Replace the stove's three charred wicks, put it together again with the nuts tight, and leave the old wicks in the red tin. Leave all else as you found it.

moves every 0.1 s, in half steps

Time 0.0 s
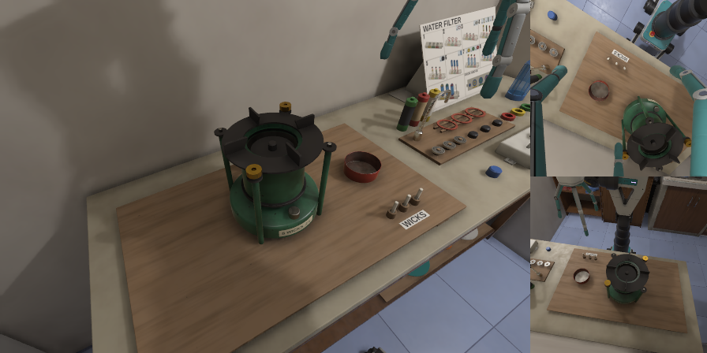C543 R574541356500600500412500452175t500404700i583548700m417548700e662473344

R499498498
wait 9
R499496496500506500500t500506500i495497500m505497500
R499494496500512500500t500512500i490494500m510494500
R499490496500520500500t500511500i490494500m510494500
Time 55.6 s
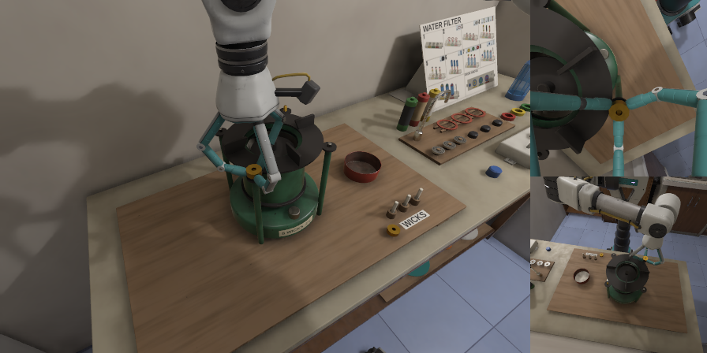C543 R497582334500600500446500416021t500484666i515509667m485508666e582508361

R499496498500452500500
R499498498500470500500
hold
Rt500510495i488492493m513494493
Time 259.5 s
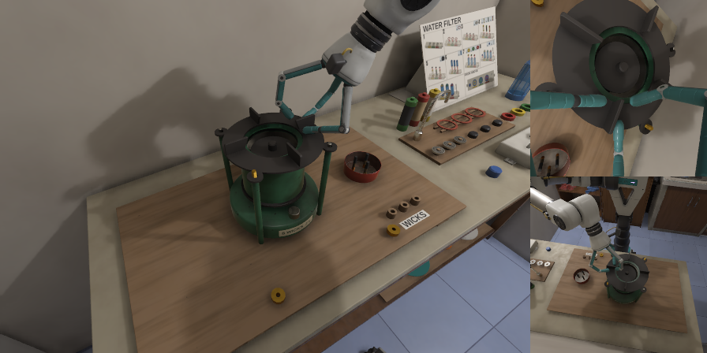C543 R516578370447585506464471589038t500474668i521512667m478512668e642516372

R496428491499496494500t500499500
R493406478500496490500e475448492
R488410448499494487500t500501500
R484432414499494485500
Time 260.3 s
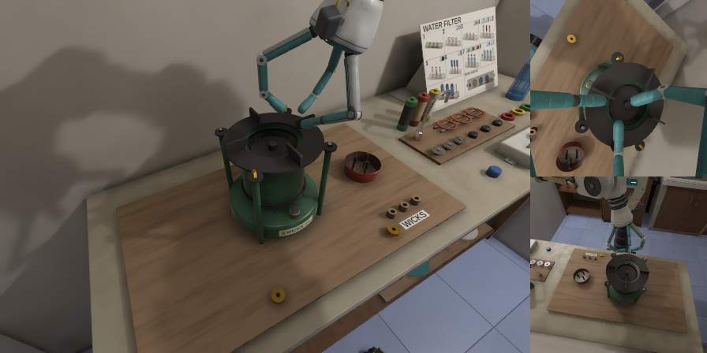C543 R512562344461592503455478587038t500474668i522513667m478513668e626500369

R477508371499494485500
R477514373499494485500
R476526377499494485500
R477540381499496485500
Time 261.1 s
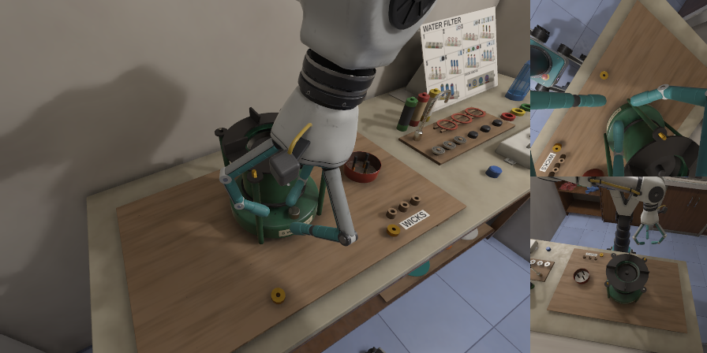C543 R506580308478598501447487584038t500474668i522513667m478513668e593493361

R492620465499496485500
R493622476499496485500e437560495
R495626485499496485500e444560495
R496626489499496485500
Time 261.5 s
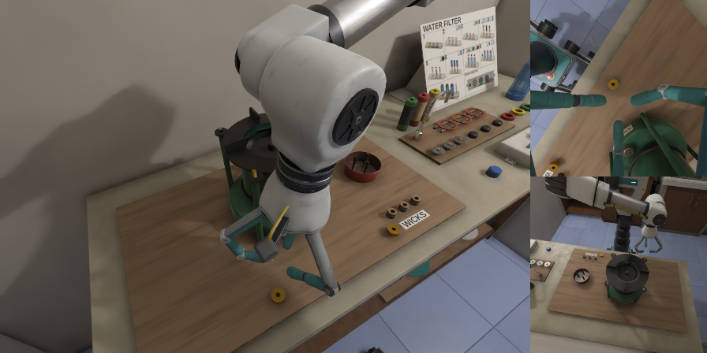C543 R505602304487599500444493583038t500474668i522513667m478513668e581503359

R496624493499496485500
R496618493499496485500
R495596495501496486500
R497570495501498486500
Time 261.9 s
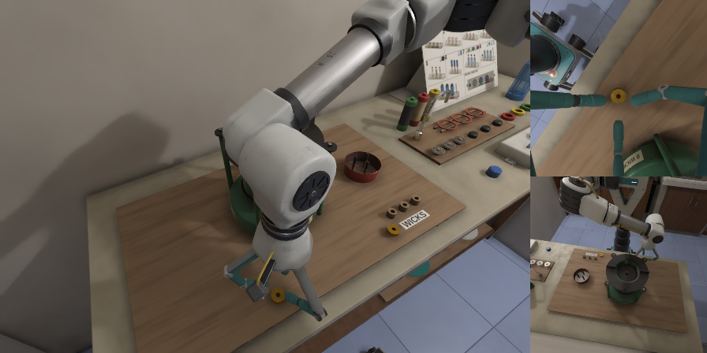C543 R505622303496600500442498581038t500474668i522513667m478513668e572515357

R497538497
R499516498501500494500
hold
hold
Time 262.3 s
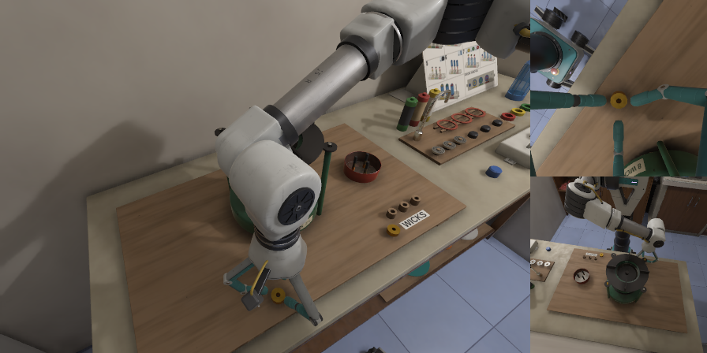C543 R505625303500600500442500581038t500474668i522513667m478513668e569519356

hold
R499514498
R497530495
R497542495
R499542496
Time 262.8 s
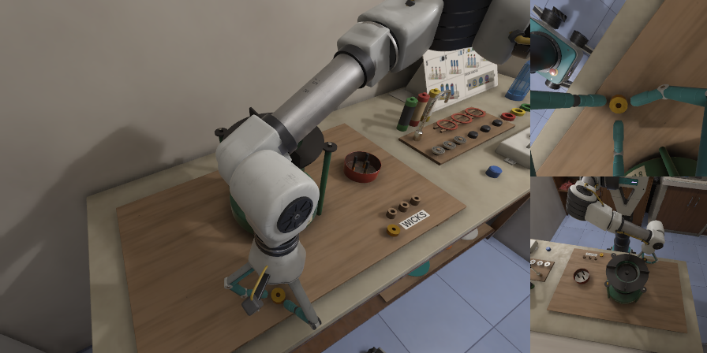C543 R505629303500600500442500581038t500474668i522513667m478513668e567522355

R501528496
hold
R498502500
hold
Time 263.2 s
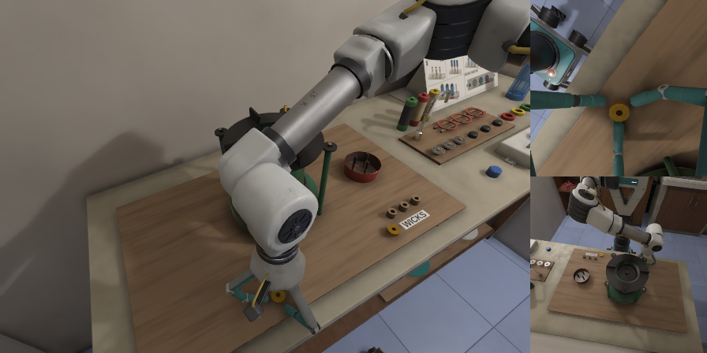C543 R505633303500600500442500581038t500474668i522513667m478513668e567524355

hold
Rt500503500i498499500m503499500
Rt500505500i496498500m505498500
Rt500505500i496498500m505497500
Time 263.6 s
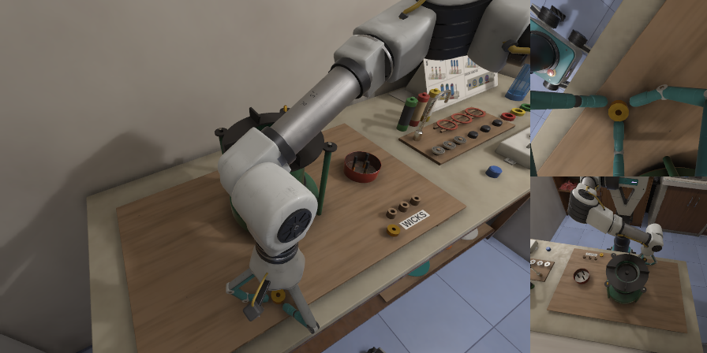C543 R505633303500600500442500581032t500478667i520512667m481512668e567524355

Rt500505500i496497500m504497500
Rt500505500i496497500m504497500
Rt500505500i496498500m505497500
Rt500502499i497499499m503498498
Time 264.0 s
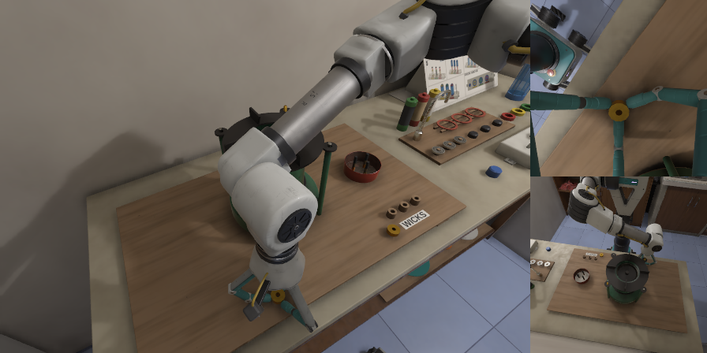C543 R505633303500600500442500581023t500483668i516509668m485509668e567524355

Rt500506496i492495495m508495495
Rt500511493i486492491m513492491
Rt500512493i485491491m515491491
Ri486492492
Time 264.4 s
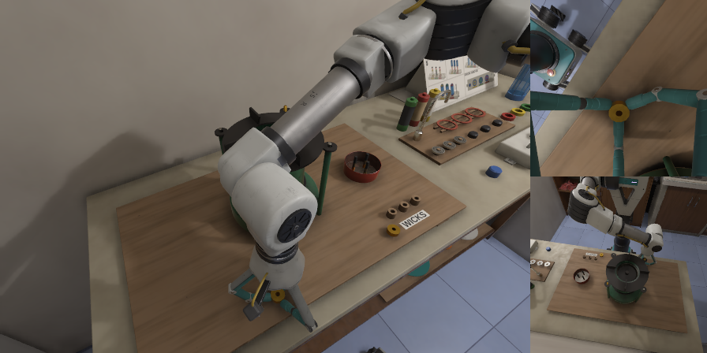C543 R505633303500600500442500581020t500484666i515509666m486508667e567524355

hold
Rm514492492
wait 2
R500480498500498500500
R500458500500496500500e511472505
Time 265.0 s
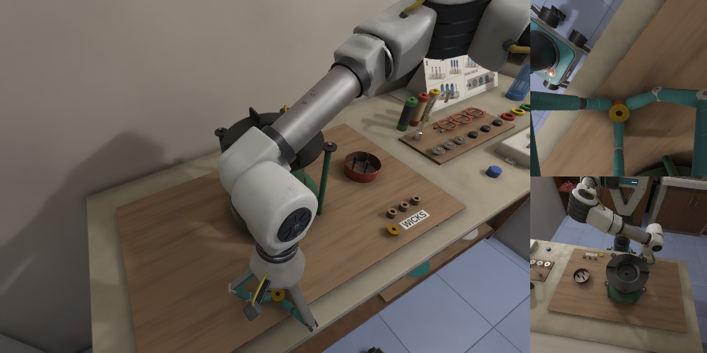C543 R505632303500600500441500581020t500484666i515509666m486508667e567524355

R496426507500496500500e517458506
R494402515500494500500e525448508
R492384523e533440510
R493376529500494500500
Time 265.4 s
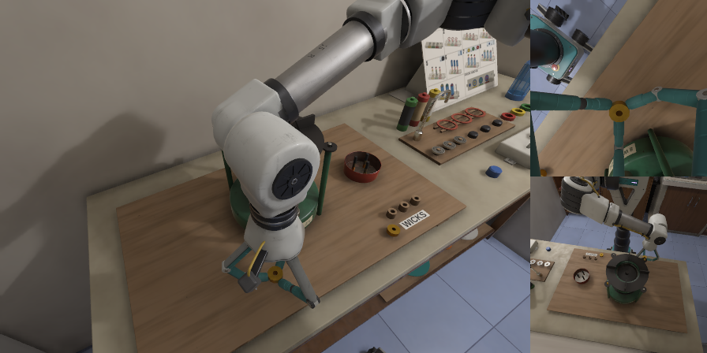C543 R504615306500600500439500579020t500484666i515509666m486508667e571515357

R493376529
R492374533500496500500
R489376537500496498500
R488380542500494498500e533452502
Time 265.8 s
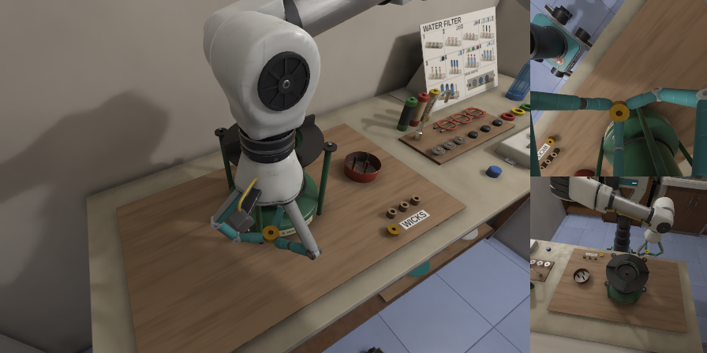C543 R503594313500600500437500578020t500484666i515509666m486508667e577505358

R486386552500494498500e529454499
R483394562500494500500
R480410577500496500500
R477432587500496500500
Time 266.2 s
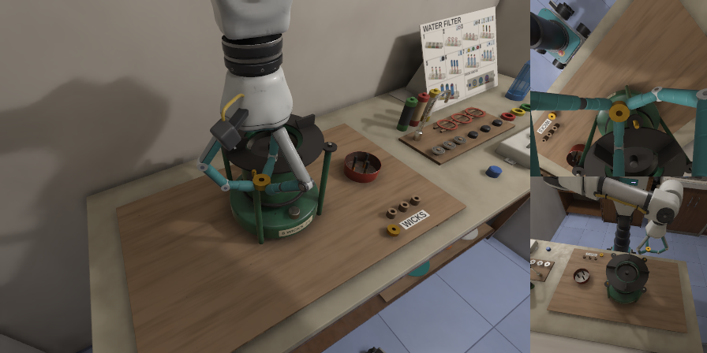C543 R500576325500600500434500575020t500484666i515509666m486509667e582498358

R479458581500496500500
R485478564500494500500
R491490537
hold
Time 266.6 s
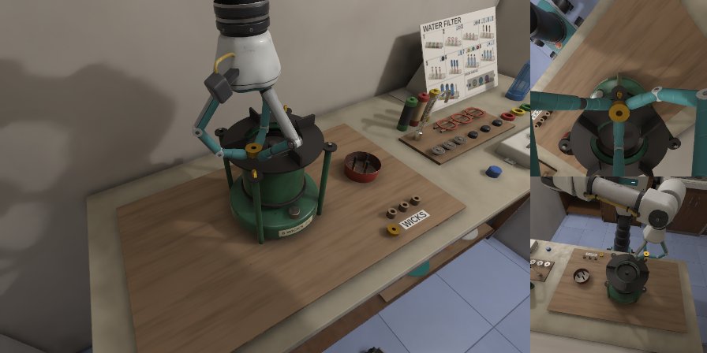C543 R497572335500600499432501574020t500484666i515509666m486509667e584499359

hold
hold
R496508489502500499500
R496520483
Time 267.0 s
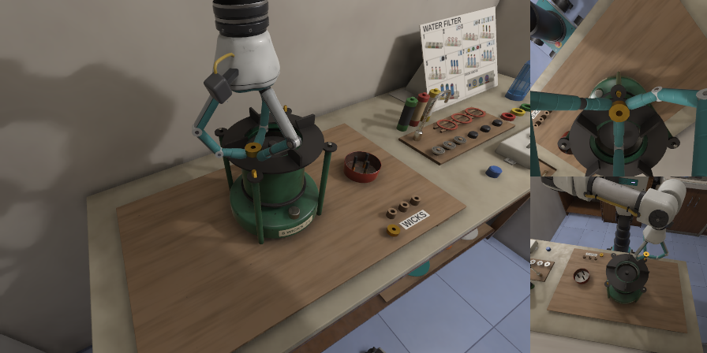C543 R497573335500600500432500573020t500484666i515509666m486509667e584499359

R496532483
R498534489502500500500
R499528496
R500518498
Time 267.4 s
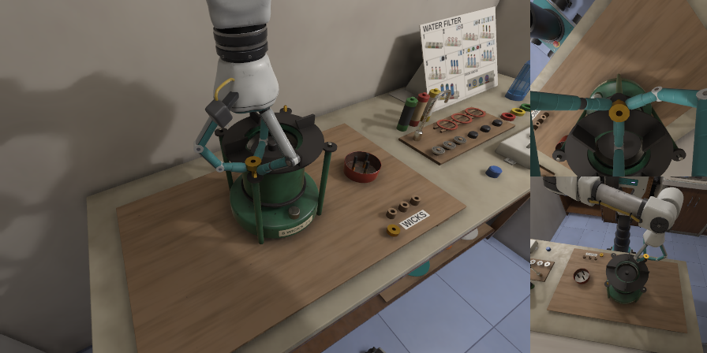C543 R497579334500600501432500573020t500484666i515509666m486509667e582501359

R499512498
R499510498
R499510498
R499510498
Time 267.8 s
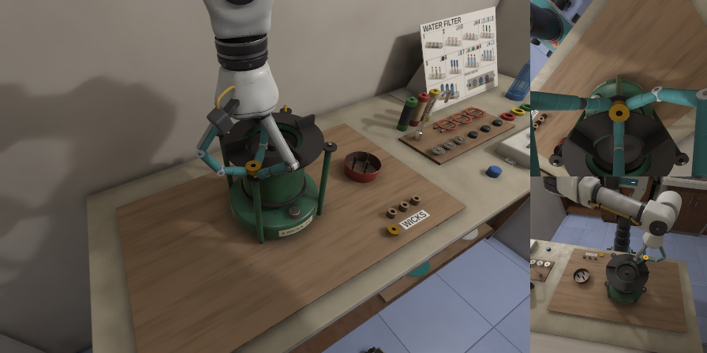C543 R497581334500600501432500574020t500484666i515509666m486508667e582502359

hold
hold
hold
R499500498500546500500i485491491m515491490e503488497
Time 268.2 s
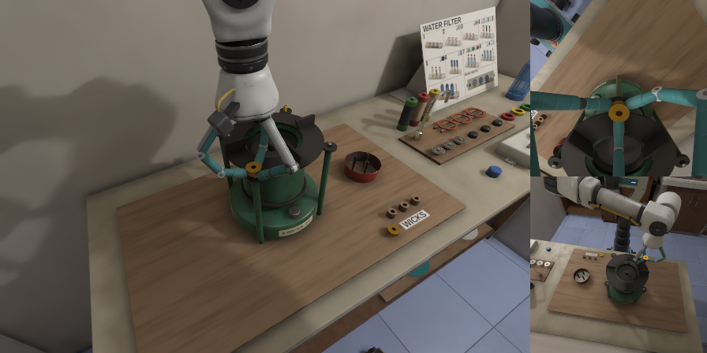C543 R497581334500600501433499574020t500484666i515508666m486508666e582503359

R499500498500592500500t500512494i484491491
R499500498500628500500m515490491
R499500498500636500500e501472488
R499500498500638502500i484492491
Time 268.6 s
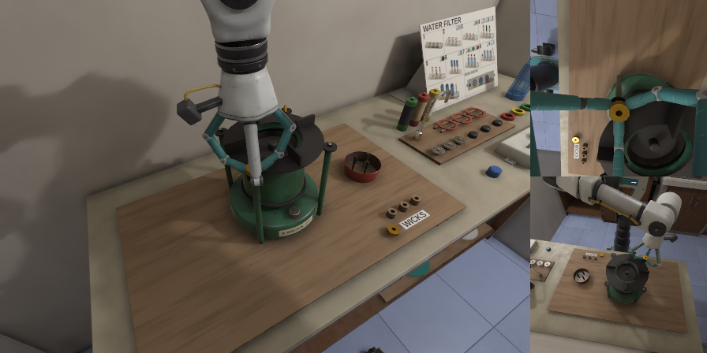C543 R497581334500600500499500600020t500484666i515508666m486508666e582499358

R499500498500640500500
R499500498500640500500
R498500500500640500500e498470483
R498500500500638500500
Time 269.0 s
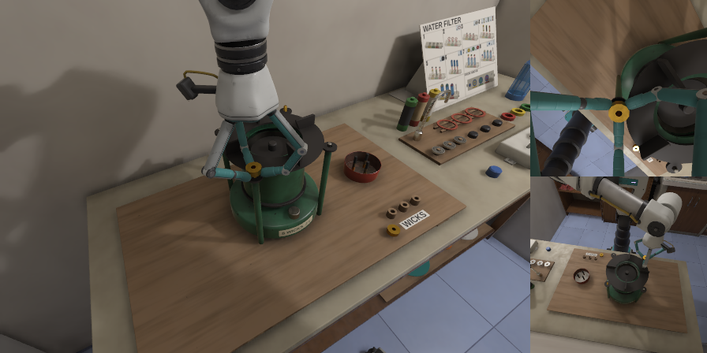C543 R497581334500600500573500568020t500484666i515508666m486508666e582493355

R499498498500638500500
R500498498500638500500e499466479
R500498498500640500500
R500498498502640500500
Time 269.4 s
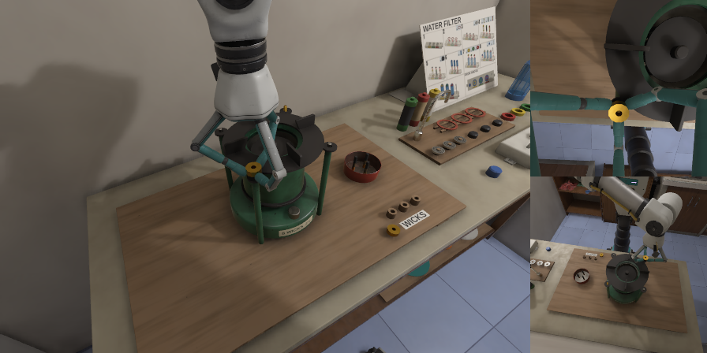C543 R497581334500600500600500492020t500484666i515508666m486508666e582487351

R500500498502640500500e497462470
R500500498500638500500
R500498498500638502500
R500498498500638502500e492464465
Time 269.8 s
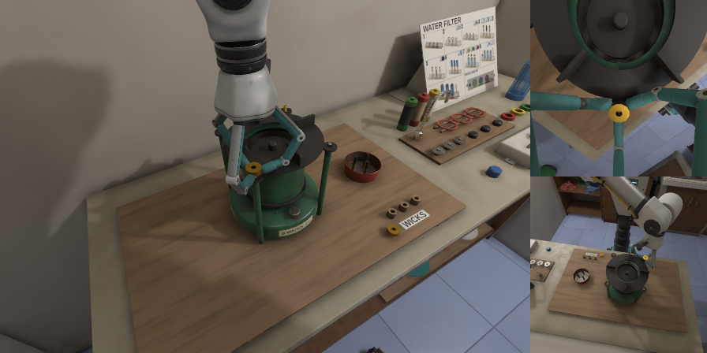C543 R497581334500600500561500421020t500484666i515508666m486508666e581480346

R500498498500640500500
R500498498500640500500e491478475
R500498498500640500500e496496493
R500498498500638500500e499506504
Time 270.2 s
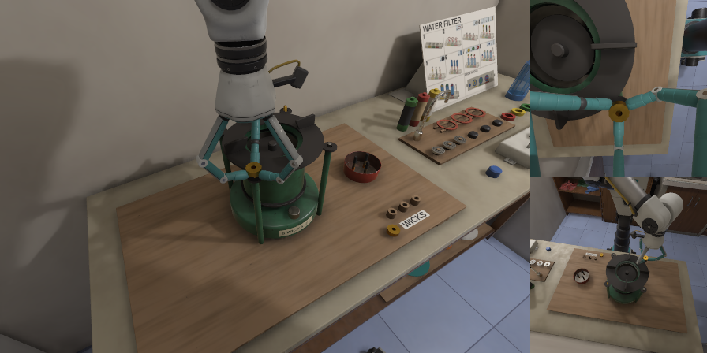C543 R497581334500600500483500402020t500484666i515508666m486508666e580475341

R500498498500638500500e496502499
R501498496500638500500
R499498496500632502500
R499498498500594502500
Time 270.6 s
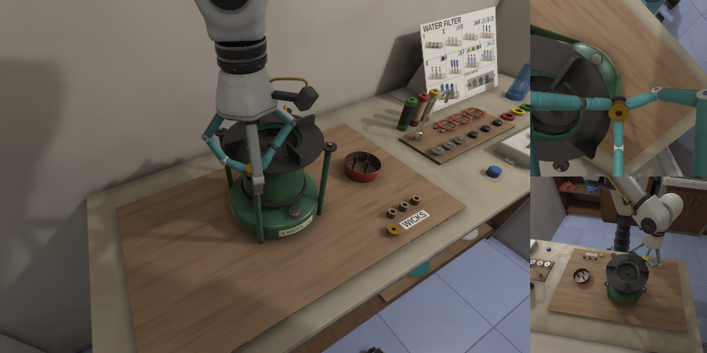C543 R497581334500600500417500444020t500484666i515508666m486508666e579473338

hold
hold
hold
hold
R499498498500498498500t500509495i488494494m512493494
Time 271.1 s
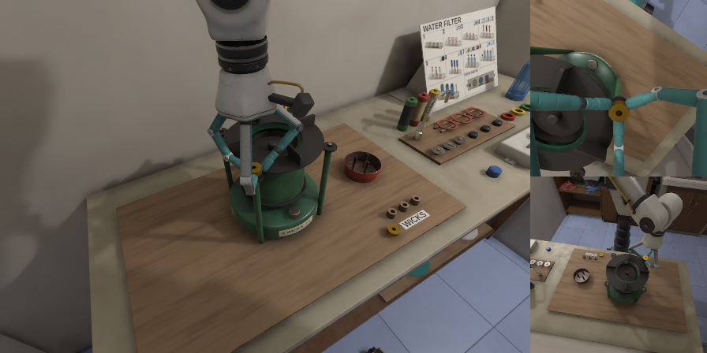C543 R497581334500600500411500455020t500484666i515508666m486508666e579472337

R499498498500494498500t500503498i495498498m504497498
R499498496500488500500t500499500i500500501m500500501
R501500496500476500500t500499500i501500500m499500500
R500500498500452500500t500499500i501501500m499501500
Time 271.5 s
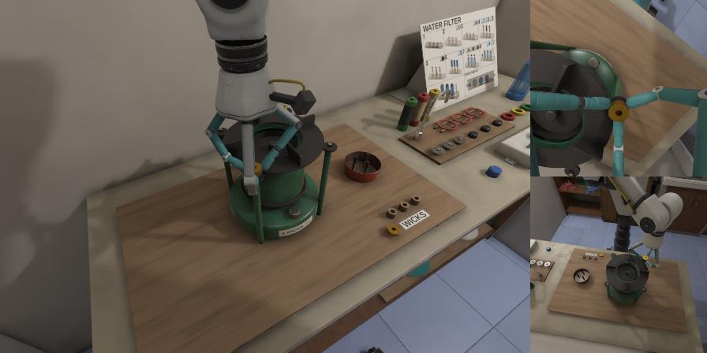C543 R497581334500600500416500446024t500482666i516509667m484509667e579472337

R499500498500424500500t500498499i502501499m499501499
R499498498500398500500t500497499i503501499m498502499
R500498498502382500500t500497500
R500498498502374500500t500499501i501501500m498502500
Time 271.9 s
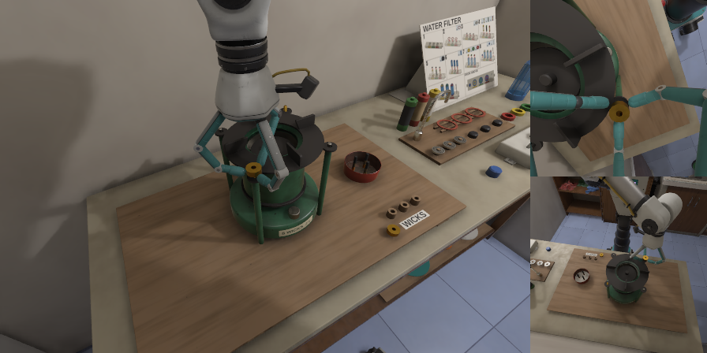C543 R497581334500600500461500408030t500478666i519511666m482511666e580477343

R499498496502372500500t500499501i500500501m498501501
R499498498500372498500t500499501i500500501e503538532
R499498496500372498500i500500501
R499498496500370498500
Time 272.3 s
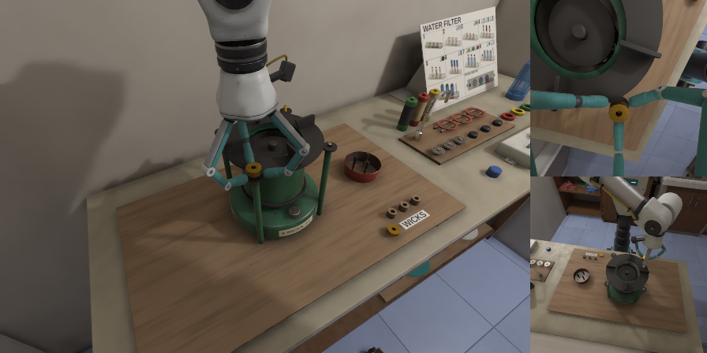C543 R497581334500600500536500407032t500477667i519511667m481511667e581483349

R499498496500370500500
R500498498500370500500
R499498498500372500500e503536523
R499498498500372500500
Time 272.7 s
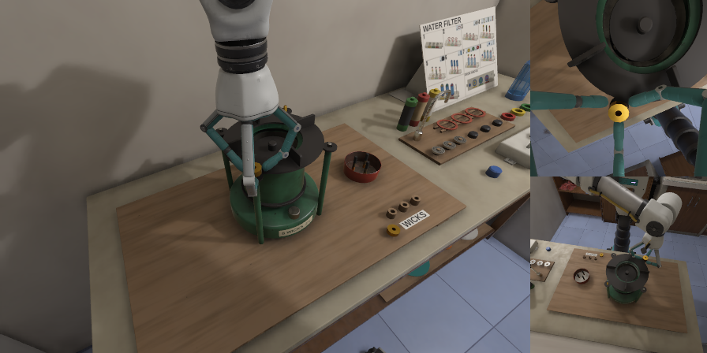C543 R497581334500600500591500459032t500477667i519511667m480511667e582490353

R499498498502370500500
R499498498500370500500e500530516
R500496498500370500500
R501498496500370500500
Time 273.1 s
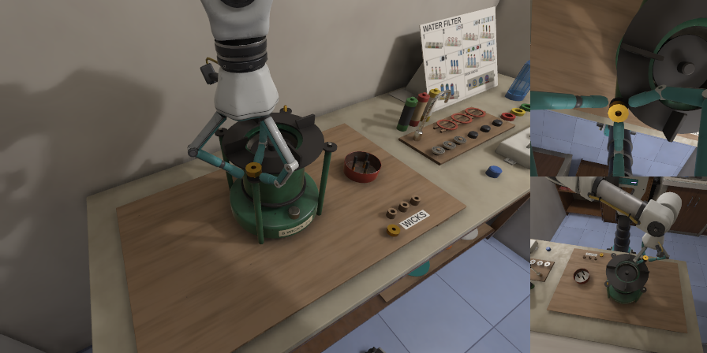C543 R497581334500600500594500535032t500477667i519511667m480511667e582495356

R501498496502370500500
R499498496500370500500
R499498498500370498500
R499498498500370498500e500526510
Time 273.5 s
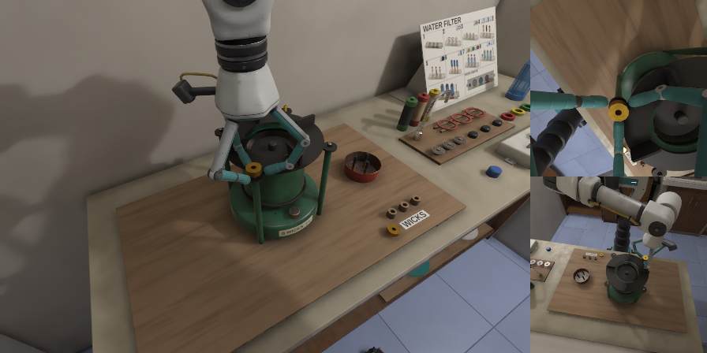C543 R497581334500600500542500591032t500477667i519511667m480511667e582500359

R499498498500372500500
R499496496500372500500
R500498498500370500500
R499498498500370500500e498524508
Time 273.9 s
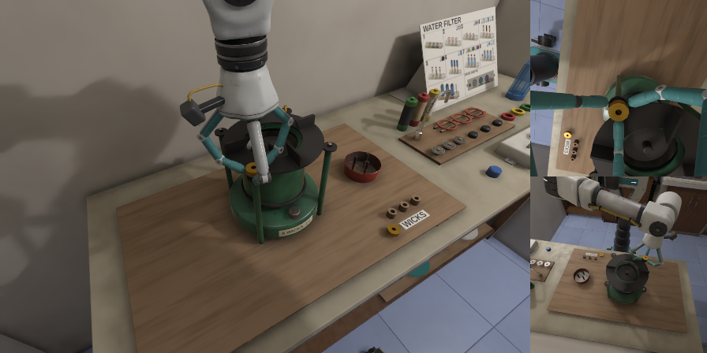C543 R497581334500600500467500594032t500477667i519511667m480511667e582505360

R499498498500370500500
R499498496500370500500
R499500496502378500500
R500498498502414500500
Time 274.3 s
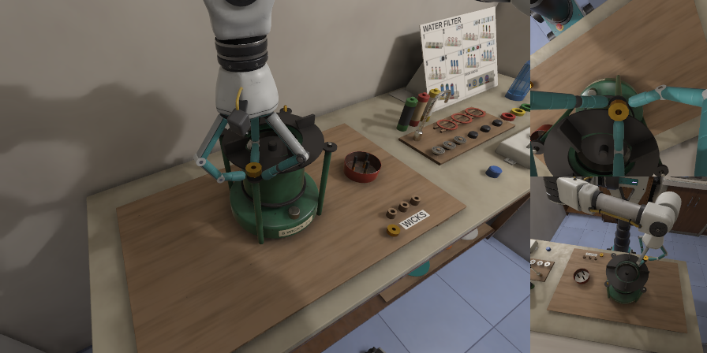C543 R497581334500600500411500546032t500477667i519511667m480511667e582508361

hold
R499496498500486498500
R499498496
hold
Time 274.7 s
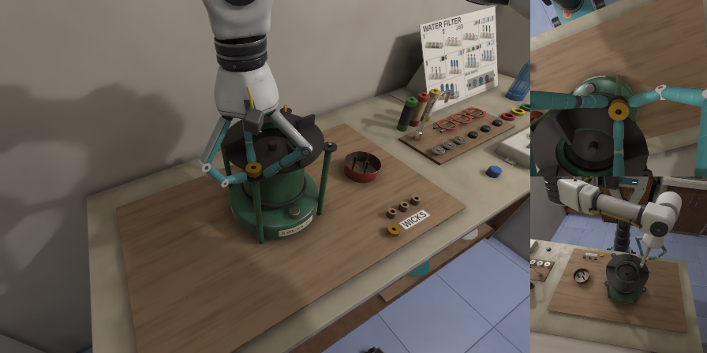C543 R497581334500600500407500536032t500477667i519511667m480511667e581509361

R499500498500500500500t500502500i498499500m502499500
R500498498500502500500t500504500i496498500m504498500
R500498498500506500500t500504500i496498500m504498500
R499498498500512500500t500504500i496498500m504498500
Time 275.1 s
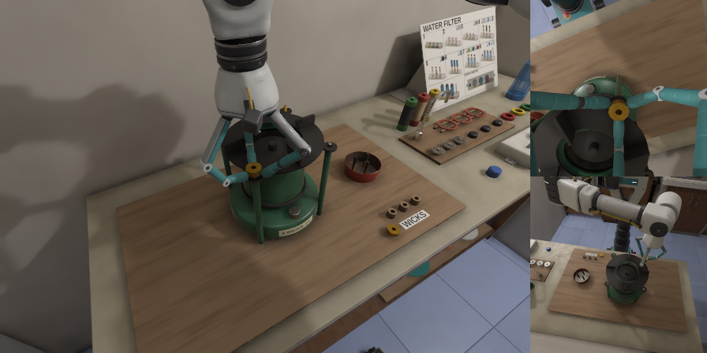C543 R497581334500600500407500538025t500481667i516510668m484510667e581509361

R499498498502524500500t500499500i501500500m504497500
R499498498502548500500t500503498i496498498m503498498
R499498496500576500500t500509495i489494494m509495494e503484497
R499498496500600500500t500511494i487493493m510494493
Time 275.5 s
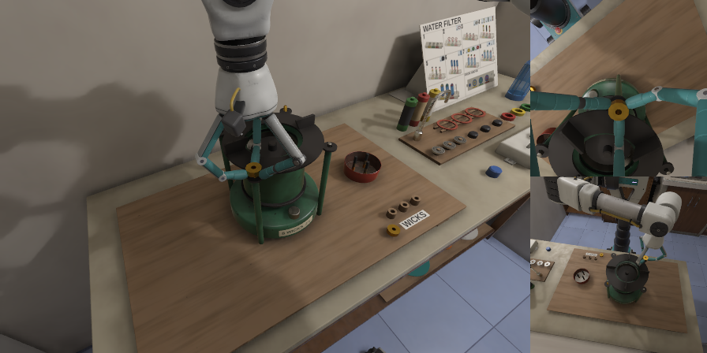C543 R497581334500600500424500565021t500482666i515508667m486509666e581508361

R499498496500618500500
R499498496500626500500m509493495
R499498498500628502500t500508496e503480495
R499496498501628502500t500509496m510493494
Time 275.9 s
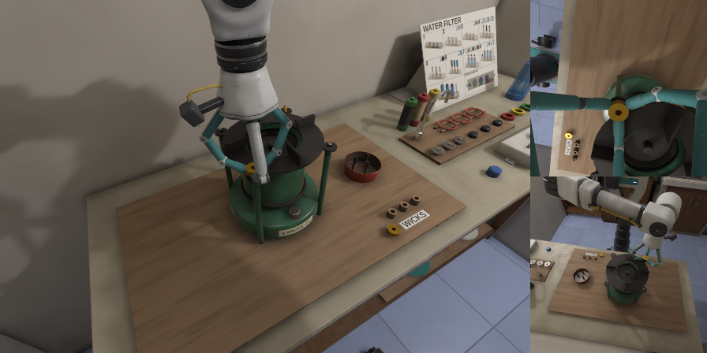C543 R497581334500600500487500599021t500483666i514508666m486509666e582504360

R499496498502628500500t500508496
R499496498500630500500m510494495
R499498498500630500500e500476490
R499498498500630500500t500510494i488493493m511492493
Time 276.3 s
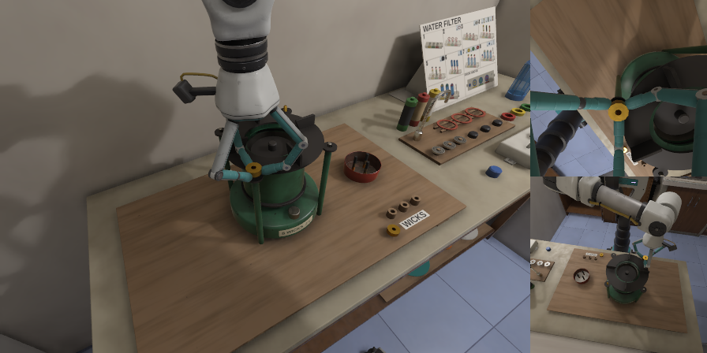C543 R497581334500600500560500580021t500483666i514508666m486509666e582500359

R499498498500630500500t500512494i486492492m513491492
R499496498500630500500t500513493i485491491m515491491e499474487
R499496498500628500500t500511494i487492492m513492492
R499496498500628500500t500512493i485491491m515490491
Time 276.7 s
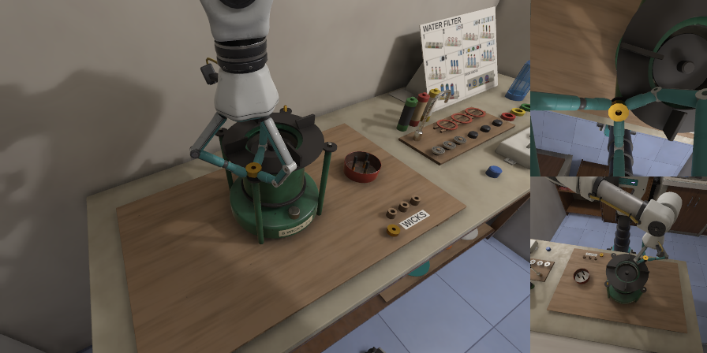C543 R497581334500600500599500515020t500483666i514508666m486509666e582495356

R499498498500630500500e504468484
R499496498500630500500
R499496498500630500500
R500498498500628500500
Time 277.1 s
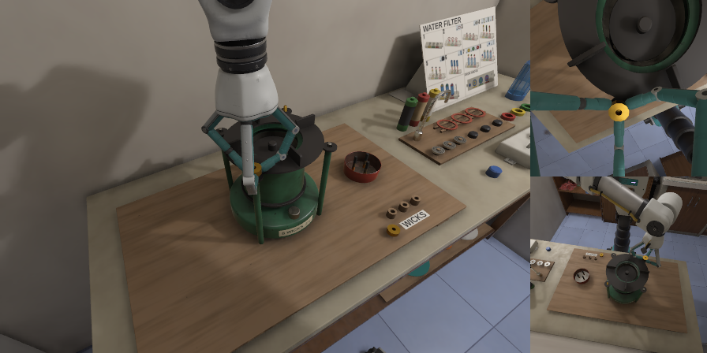C543 R497581334500600500581500442020t500483666i514508666m486509666e582489353

R500496498500628500500t500510495i486492492m513491492
R500496498500630500500t500509496i488493493m511492493e496466474
R500496498500630500500t500510495i487492492m513491492
R500498498502630500500t500512493i485491491m514490491
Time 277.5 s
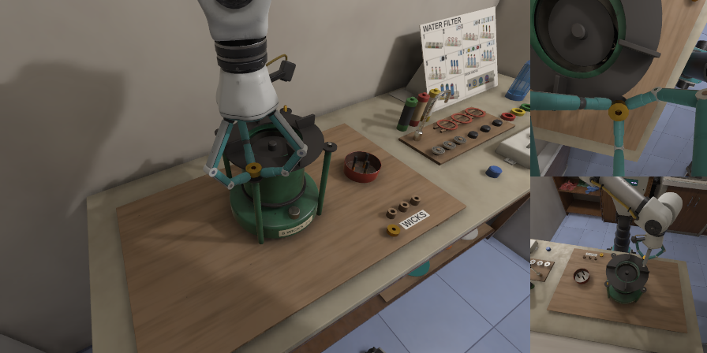C543 R497581334500600500517500402020t500483666i514508666m486508666e581483349

R500498498500628500500
R500496498500628500500
R500496498500628500500
R500498498500630500500e489464460
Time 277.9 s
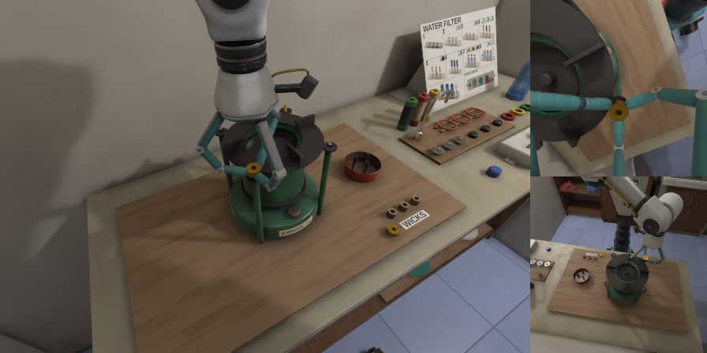C543 R497581334500600500444500417020t500483666i514508666m486508666e580477343

R500496498500622500500
R500496498500586500500
R500496498500546500500t500510495i487492492m512492492
Rt500508496i489493493m511493493
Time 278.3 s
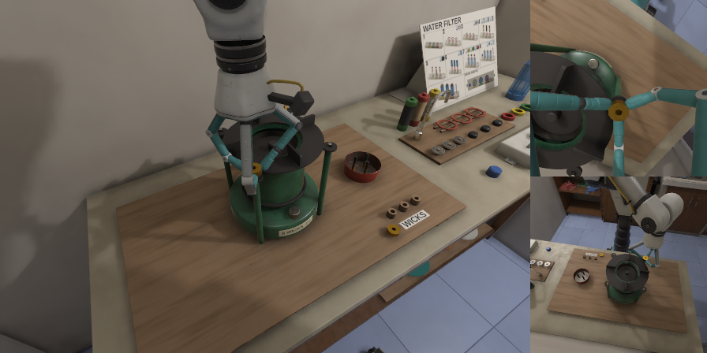C543 R497581334500600500412500452020t500483666i515508666m486508666e579473338

Ri490494494m510493494
Rt500509496i488493493m511492493
Rt500507496i490494494m509493494
R500498498500496500500t500503499i496498499m503498499
R500498498500494500500t500499500i500500501m500500501
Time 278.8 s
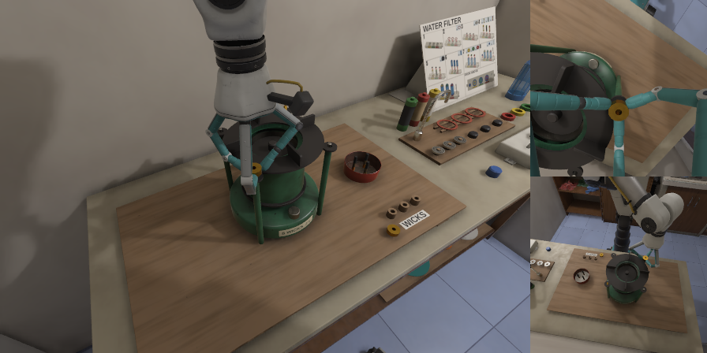C543 R497581334501600500412501452022t500483666i515509667m486509667e579472337

R500498498500486502500t500499500i501500500m499500500
R501498496500476500500t500498499i501500499m499501499
R501498496500452500500t500498499i502501499m498501499
R501498496500426500500t500497500m498501500
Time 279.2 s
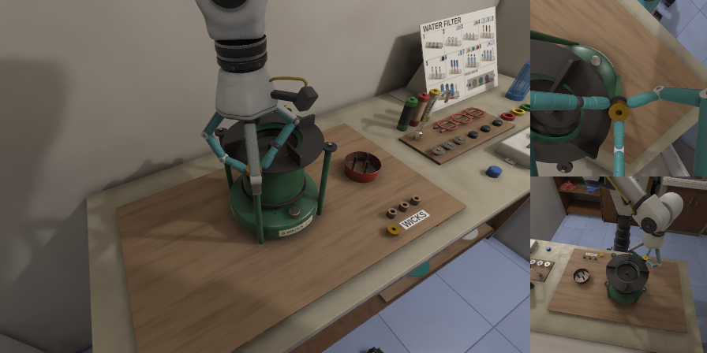C543 R497581334500600500423500436027t500480666i518510667m483510667e580474339

R499498498500398500500t500499501i502501500m498501500
R499498498500382500500
R499498498500374500500t500500501m498501500
R499498498502372500500t500499500i501501500
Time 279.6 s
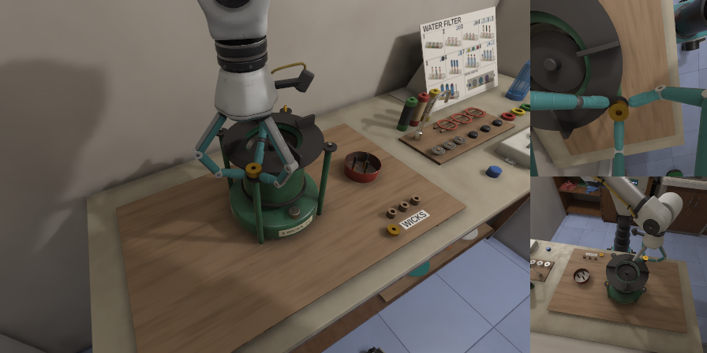C543 R497581334500600500482500402031t500479667i519511667m481512667e581479345

R499498498502372500500t500499500e503536530
R499498496500372500500m499500501
R499498498500370498500t500499501
R499500498500370500500
